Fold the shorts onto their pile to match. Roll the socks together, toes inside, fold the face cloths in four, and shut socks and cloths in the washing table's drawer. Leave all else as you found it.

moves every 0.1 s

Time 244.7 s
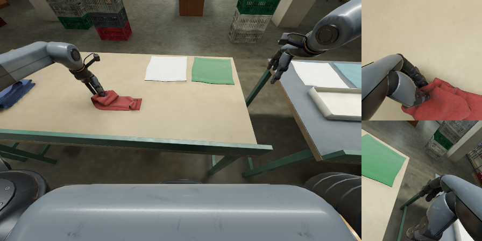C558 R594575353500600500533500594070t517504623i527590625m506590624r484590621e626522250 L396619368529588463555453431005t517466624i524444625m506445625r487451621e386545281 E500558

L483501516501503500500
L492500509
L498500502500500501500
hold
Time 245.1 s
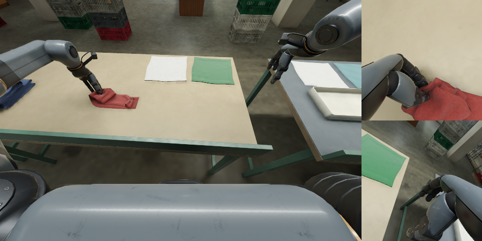C558 R594575353500600500533500594070t517504623i527590625m506590624r484590621e626522250 L393619371528588463554453430005t517466624i524444625m506445625r487451621e389547284 E500558

hold
hold
E501500
E514497
E541491
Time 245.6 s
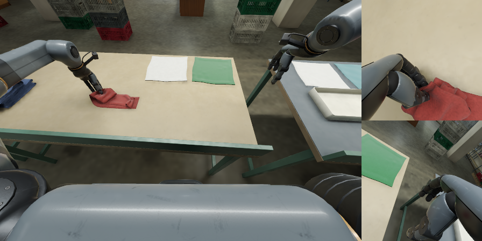C558 R595575353500600500533500594070t517504623i527590625m506590624r484590621e626522250 L393619372528588463554453430005t517466624i524444625m506445625r487451621e389547285 E500558

E571485
E591481
E591481
E569485
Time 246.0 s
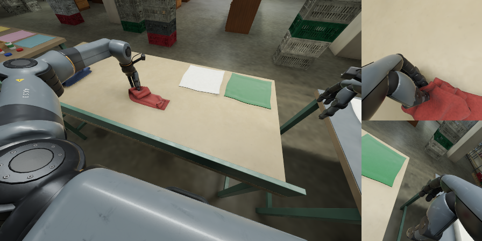C554 R630577313500600500564500577070t517504623i527590625m506590624r484590621e624523206 L447621400514588455527453416005t517466624i524444625m506445625r487451621e413548320 E520554

hold
hold
hold
hold
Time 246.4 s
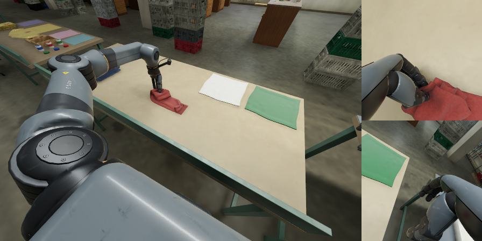C552 R640577295500600500573500568070t517504623i527590625m506590624r484590621e619523190 L470621405508588454515453413005t517466624i524444625m506445625r487451621e426549330 E528552

hold
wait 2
L500499500498499499500t500502500i500497501m500497501r500496501
L500498499496498499500t500520503i502478504m500478504r498476505
L500498498496498499500t500539500i503465502m500457502r496453503
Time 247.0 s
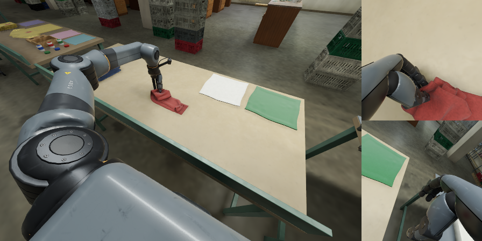C552 R640577295500600500573500568070t517504623i527590625m506590624r484590621e619523190 L471621405509587451516450415015t516470625i525438627m506439626r487444623e427549331 E528552

L500498499496498499500t501541497i504460498m500455498r496453499
L499500499496498499500t501529495i503468495r497469496
L499504499495498499500i503473493m500477496r498483496
R499501503500500500500 L498507500494498499500i502477491m500480496r499488496
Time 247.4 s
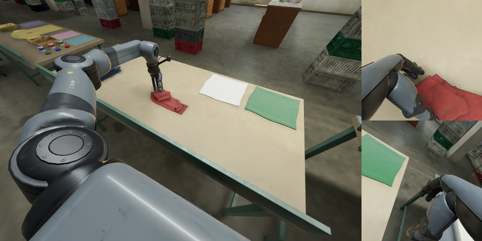C552 R640577295500600500573500568070t517504623i527590625m506590624r484590621e619524191 L471618405512584447518446418092t517511622i528403626m506402625r483399623e428550333 E528552

L498508501494498499500i502479491m500482496r499488496
L497509500494497499500i502481492m500483497r499490496
L497509500493497499500i502485493m500484497
L497510500493498500500
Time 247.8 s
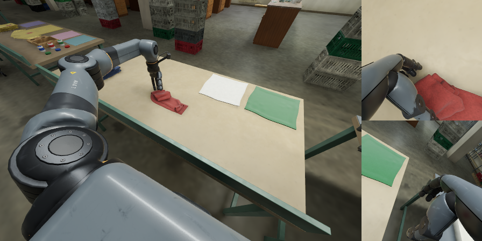C552 R640577295500600501573500568070t517504623i527590625m506590624r484590621e619524191 L471616405516581443520441422096t517512622i530389621m506394624r482388619e430550334 E528552

L497511500493498500500m500486498r500499500
L497511499495498500500i501493497r500504502
L497511497497498500500i501495498r501506502
L497511496498498500500i500498499m500488498
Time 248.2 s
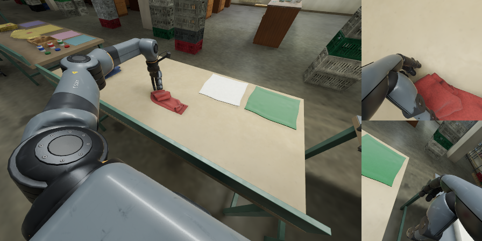C552 R640577295500600500573500568070t517504623i527590625m506590624r484590621e619524190 L471616404518580442522440423096t517513622i530384619m506392624r482390620e430550334 E528552

L498510496498497501500i500502501r500503501
L498509495498497501500i499508504m500489498
L498508494498497500500i499508504
L497508495498497500500i499506503m500491499
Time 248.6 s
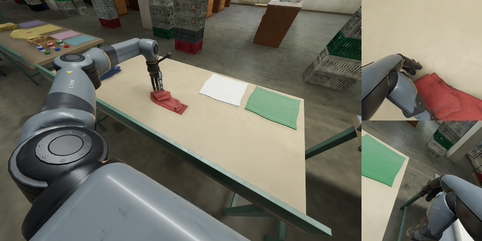C552 R640577295500600500573500568070t517504623i527590625m506590624r484590621e619524190 L472616403519581445525442422096t517513622i529391622m506389623r482393621e427549332 E528552

L497508495498497501500m500493499
L497507495498497501500m500495500
Re499500500 L498507495498497500500m500497500e498497499
L499506495498497500500m500499501
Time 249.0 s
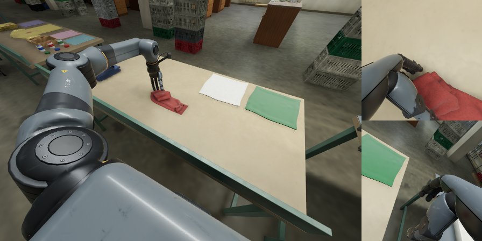C552 R640577295500600500573500568070t517504623i527590625m506590624r484590621e619523190 L472615402520583448528444422096t517512622i529395624m506386623r482393621e426547331 E528552

L499506494499497501500m500500501
R500500501 L500506494501497502500m500502501
L501507493504497503500m500503501
L501507492506497503500m500504501
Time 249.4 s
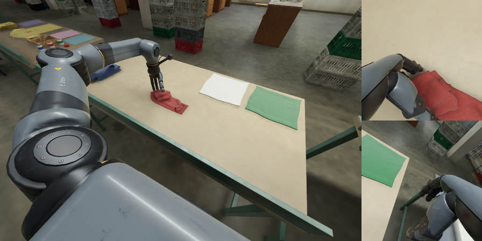C552 R640577295500600500573500568070t517504623i527590625m506590624r484590621e619523189 L473616400519586453533449420096t517512622i529395624m506387624r482393621e423544329 E528552

L502506491506497503500m500505501
L503505492507497503500m500505501
L503504493507498503500m500504501
L503503493507498503500m500503501
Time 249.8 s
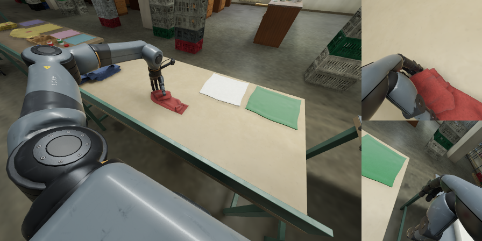C552 R640576295500600500573500568070t517504623i527590625m506590624r484590621e619523189 L474618397516592464538461416096t517512622i529395624m506393625r482393621e419542326 E528552

L503502493507498503500
Lm500500499
Lm500499499
L500500500500500500500
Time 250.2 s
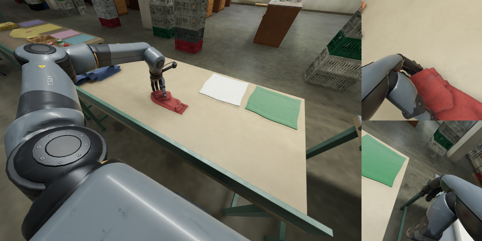C552 R640577295500600500573500568070t517504623i527590625m506590624r484590621e619523189 L475619395514594470540467415096t517512622i529395624m506393624r482393621e418541325 E528552

L500500500
hold
hold
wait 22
L501503499504498502500
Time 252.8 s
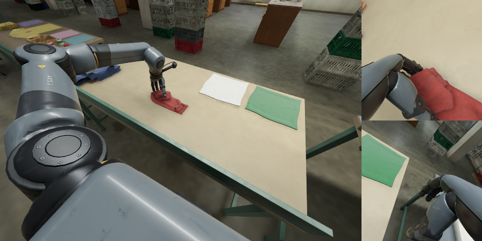C552 R640577295500600500573500568070t517504623i527590625m506590624r484590621e619523189 L475619395514594471540467415096t517512622i529395624m506393624r482393621e418541325 E528552

L502505497509497504500
L503505496510497505500
L504505497510497505500
L504506497510497505500
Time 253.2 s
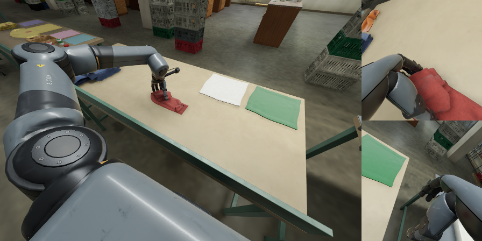C552 R640577295500600500573500568070t517504623i527590625m506590624r484590621e619523189 L475621394510598483546480413096t517512622i529395624m506393624r482393621e418540325 E528552

L503506497509497505500
L502504498505498503500
hold
hold
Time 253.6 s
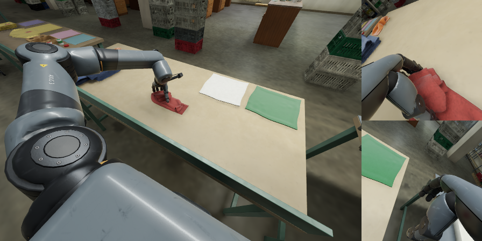C552 R640577295500600500573500568070t517504623i527590625m506590624r484590621e619523189 L476623394505600493549492413096t517512622i529395624m506393624r482393621e419540326 E528552

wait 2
L499500501t500490502i500504501m500504500r500504500
L499500502499500500500t500484502i499509501m500510500r501510500
L498500503t499483501i499511500m500513500r501512500
L498500503499500499500t499488500i499509499m500512500r501512500
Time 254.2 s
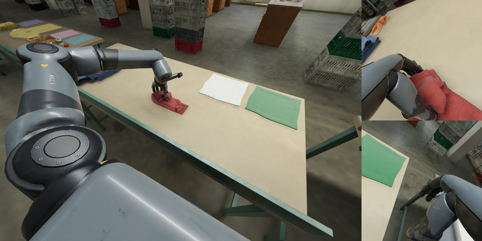C552 R640577295500600500573500568070t517504623i527590625m506590624r484590621e619523189 L476623395505600492549491414078t517498624i528405626m506402624r483402621e419540326 E528552

L499500502499500499500t500489500i499508499m500512500r501512500
L499499502499500499500t500487500i499511500m500512500r501512500
L499499503i499512500m500512500r501512500
L498500503499500500500t500490500i499512500m500512500r501512500
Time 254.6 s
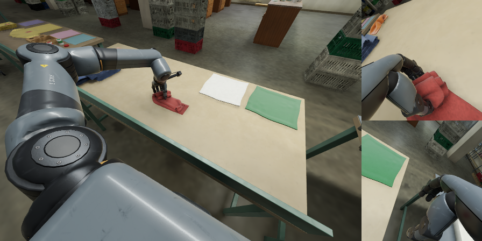C552 R640577295500600500573500568070t517504623i527590625m506590624r484590621e619523189 L475623396506599491549489414050t517484624i527418625m506417624r484417621e419541326 E528552

L498500503t500497500i499511500m500512500r501512500
L499500502499500499500i500505500m500505500r500505500
L500500500499500499500t500498500i500505500m500505500r500504500
L500500499498500499500t500497500m500502500r500502500
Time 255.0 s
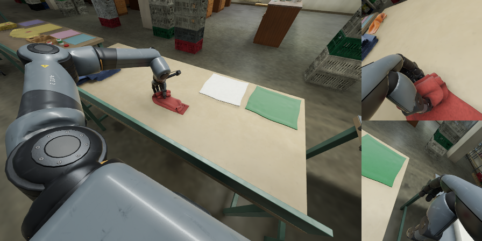C552 R640577295500600500573500568070t517504623i527590625m506590624r484590621e619523189 L475623396507599489549487414038t517481624i526427625m506427624r485426621e419541326 E528552

L500500499t500500499i500501500m500501500r500504500
L501501498499500499500t501487497i499508498m500504499r501507500
L501501498499500499500t502477494i499514497m500507498
L501500498498500499500t502478495i499513497
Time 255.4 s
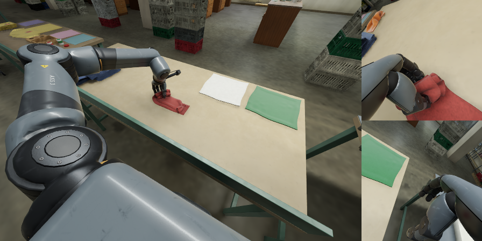C552 R640577295500600500573500568070t517504623i527590625m506590624r484590621e619523189 L475623396508599487549485414020t518470622i525435623m506431624r486433621e419541326 E528552

L501500498t501489498i499507499r500504500
L501500498499500499500t500498500i500503499m500503500r500505500
L501500498498500499500t500501501i500502500m500502501
Lt500502501r500504500
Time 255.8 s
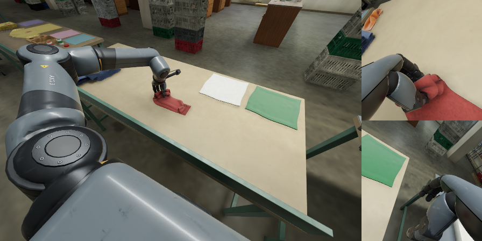C552 R640577295500600500573500568070t517504623i527590625m506590624r484590621e619523189 L476623395509598484549482415014t518467622i525437623m506435623r486437621e419541326 E528552

L501500499t500502501i500501501
Lt500502500r500503500
L500500500t499501500
Lt499501501r500503499
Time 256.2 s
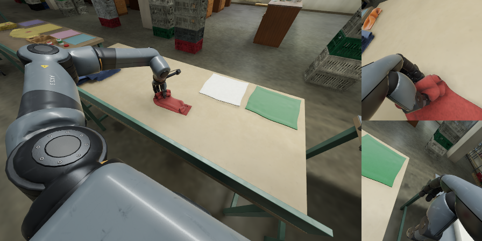C552 R640577295500600500573500568070t517504623i527590625m506590624r484590621e619523189 L476623395509598484549481415018t517471623i525437625m506436624r486440622e419541326 E528552

L500501500499500499500t500498500i500502499m500501500
L500501500495500497500t501487497i499508498m500504499
L500500500491500495500t503474491i499515495m500508498
L500500499489500494500t504468486i499518493m500510496
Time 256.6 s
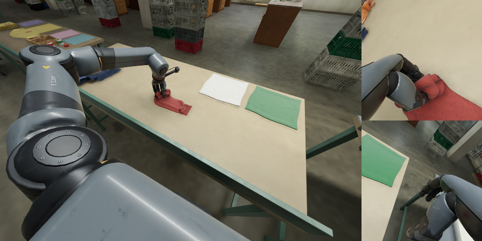C552 R640577295500600500573500568070t517504623i527590625m506590624r484590621e619523189 L476623394513596477548473416010t517466622i525440624m506438623r486441621e419542326 E528552

L500500499489500493500t504470487i499517493m500509497r500502500
L500500500489500493500t504472487r500503500
L500500500489500494500t503474488
L500500499493500496500t503475489i499516494r500504500
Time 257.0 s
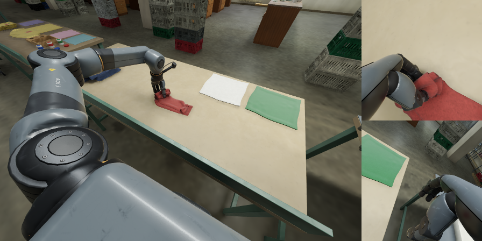C552 R640577295500600500573500568070t517504623i527590625m506590624r484590621e619523189 L476623394522589461544455422007t517464622i525440624m506440623r486442621e420544327 E528552

Lt503478491i499515495m500507498
Lt502480493i499513496
Lt502482493m500506498r500503499
Lt502484495i499512497m500506499r500503499
Lt501487496i499509497m500504499r500503499
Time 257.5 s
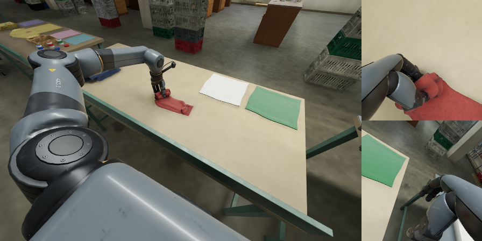C552 R640577295500600500573500568070t517504623i527590625m506590624r484590621e619523189 L476623393524588460544453423009t517466623i525441625m506441624r487444622e420545327 E528552

L500495499504499502500t501489497i499508498r500503499
L501490498508497505500t501490498i499507498m500503499r500504499
L502487497511496507500t501492498i500505498
L502488496512496508500t500493499i500505499m500502500
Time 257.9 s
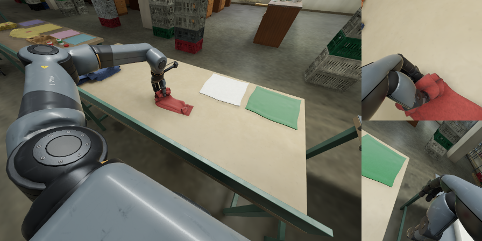C552 R640577295500600500573500568070t517504623i527590625m506590624r484590621e619523189 L477619393518594472550467420010t517468624i525441625m506441624r487446621e419541326 E528552

L503490496512496508500t500495499i500504499
L504493495512496509500t500496499
L504495495513496510500
L505495495514496511500t500496499
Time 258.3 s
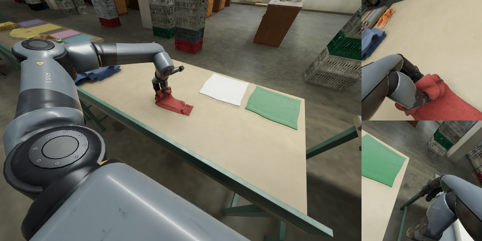C552 R640577295500600500573500568070t517504623i527590625m506590624r484590621e619523189 L478616392507599489558487419011t517469624i525440625m506441625r487446621e419539326 E528552

L506496494514496511500i500504499
L508497494514496511500t500496499i500503499
L507498493514496511500
L508498493514496511500t500497499
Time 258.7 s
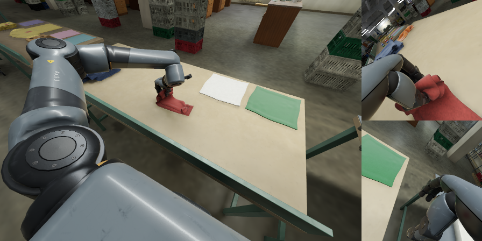C552 R640577295500600500573500568070t517504623i527590625m506590624r484590621e619523189 L480614390489598514563518424011t517469624i525441625m506441625r487447621e424539329 E528552

L508499493513496512500e523503512
L508501492513496512500
L510502492513495511500m500501500
L511503491512495511500e532508512
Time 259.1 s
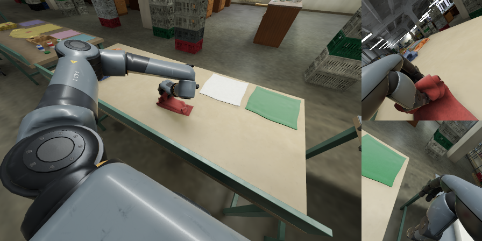C552 R640577295500600500573500568070t517504623i527590625m506590624r484590621e619523189 L483615387471591531562542434011t517469624i525441625m506441625r487447621e434542334 E528552

L511504490511495511500e536504511
L511504490510496511500e537503509
L511505490510496510500e538503507
L511505490509496509500e542494504
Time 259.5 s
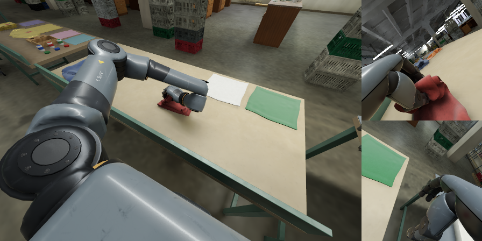C552 R640577295500600500573500568070t517504623i527590625m506590624r484590621e619523189 L487616383457580541558560445011t517469624i525441625m506441625r487447621e450543338 E528552

L507503494506498506500e534492502
Re501503500 Le514495500
hold
hold
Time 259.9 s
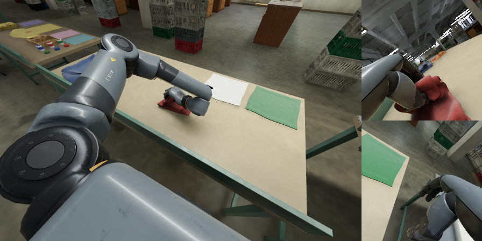C552 R640577295500600500573500568070t517504623i527590625m506590624r484590621e619524189 L488616382452576545556566449011t517469624i525441625m506441625r487447621e459540338 E528552

Lt500497500
hold
L501500499499500499500t500499500i500499500m500498500r500498500
L503500497497500497500t500507500i501491501m500490500r499487501e498494499
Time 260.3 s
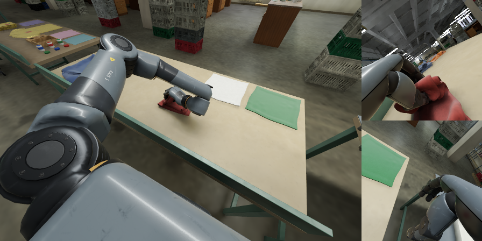C552 R640577295500600500573500568070t517504623i527590625m506590624r484590621e619523189 L488616382452576544556565449012t517470624i525441625m506441625r487446621e458540338 E528552

L504499496496500495500t500514500i502482500m500484500r498477500
L504499496496500495500t500515499i502482499m500487499r498482500e499491499
L504500497495500495500t500511499m500487499e500490499
L504501497495500496500r499492500e499492499
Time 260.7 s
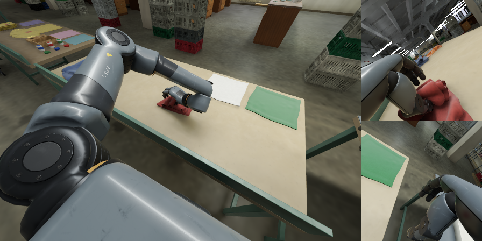C552 R640577295500600500573500568070t517504623i527590625m506590624r484590621e619523189 L491617380459583538561556444046t517485623i526421624m506423624r485425621e458537338 E528552

L504500497495500496500i500498500m500495500e498493499
L504499496496500495500e498493499
L504499496495500494500e495494499
L504499495493499493500e490494498
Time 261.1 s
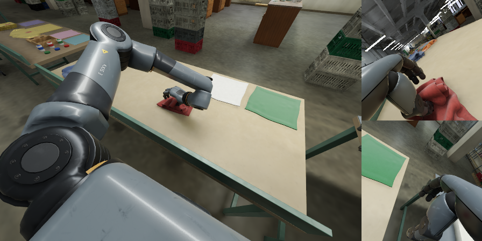C552 R640577295500600500573500568070t517504623i527590625m506590624r484590621e619523189 L493617378466588532565547441050t517487623i527420625m506420624r484420621e456534337 E528552

L505499495493499492500
L506499495493500492500
L505499495493500492500
L505499495493499492500
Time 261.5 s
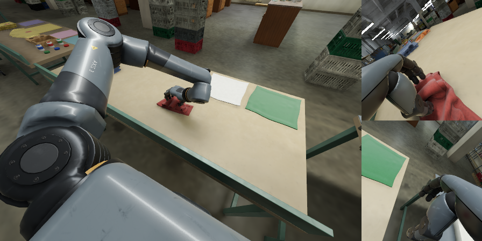C552 R640576295500600500573500568070t517504623i527590625m506590624r484590621e619523189 L496616375477595522571532437050t517487623i527420625m506420624r484420621e452532336 E528552

L505499495492499492500
L505499495492500492500
L503499497495500494500
L502499499498500497500
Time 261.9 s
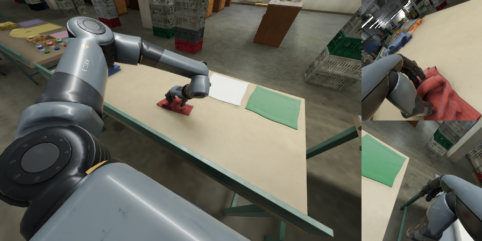C552 R640576295500600500573500568070t517504623i527590625m506590624r484590621e619523189 L498616373486598513574519435050t517487623i527420625m506420624r484420621e447531336 E528552

hold
L500500500
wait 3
L499500499
hold
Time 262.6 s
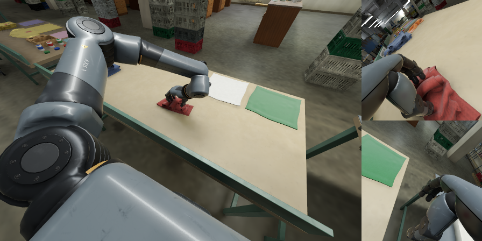C552 R640576295500600500573500568070t517504623i527590625m506590624r484590621e619523189 L498616373486598513574519435050t517487623i527420625m506420624r484420621e447531336 E528552

hold
L500499501
L499491501499500499500t500506500i501494500m500494500r499494500
L498483502498500498500t500511500i501489500m500489500r499489500
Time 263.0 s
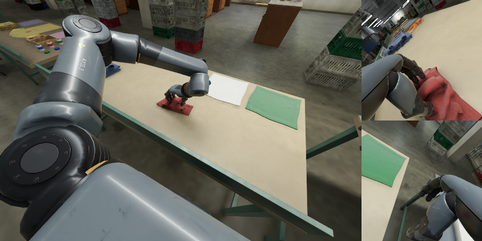C552 R640576295500600500573500568070t517504623i527590625m506590624r484590621e619523189 L497613373487599512574517435056t517489623i527417625m506417625r484417622e446530335 E528552

L496481502497500497500t500516500i501484500m500484500r499485500
L495483503497500497500t501516500i502483500m500483500r499486499
L495487504496500495500t500516499i501488500m500483500r499487499
L494491505495500494500t500511498i501493499m500489500
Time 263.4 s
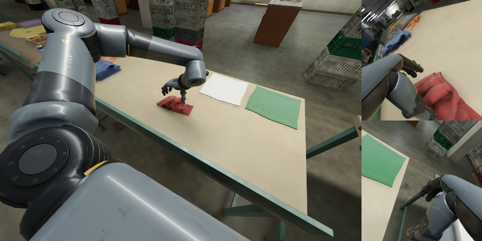C552 R640576295500600500573500568070t517504623i527590625m506590624r484590621e619523189 L496607375494600506575509434096t517509623i529397625m506396625r483399621e440527333 E528552

L493492506494501494500i500496499r499494500
L492492507494501494500r500496500
L491494507494500494500r500497500
L491495508495500494500
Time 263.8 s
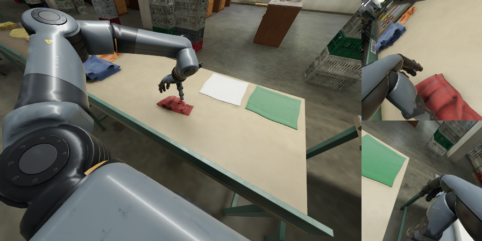C552 R640576295500600500573500568070t517504623i527590625m506590624r484590621e619523189 L493604378503600497575496433096t516513622i529394624m506393625r482393621e433526330 E528552

L491496508495501494500
L491497508495501494500
L491498508495500494500
L491498507496500495500
